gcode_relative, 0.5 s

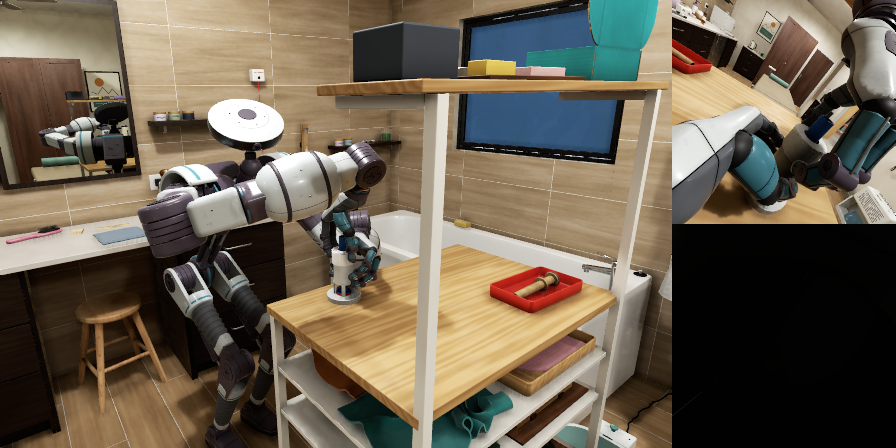R 645 -108 129, 16 -4 -99, -93 32 -16, 74, tips 21 10 153, 30 105 154, 5 105 154. L 649 -97 65, 1 -91 -40, -100 -1 0, 45, tips 22 -24 153, 30 -89 155, 6 -90 154. Camera 1319 -942 519, -61 74 -28, 77 63 -2

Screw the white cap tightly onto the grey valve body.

T1 G91 G1 X1.9 Y-2.4 Z0.8 A-0.5 B-1.2 C43.2 S74.1
T2 G91 G1 X0.0 Y0.1 Z0.0 A0.0 B0.0 C0.0 S30.7
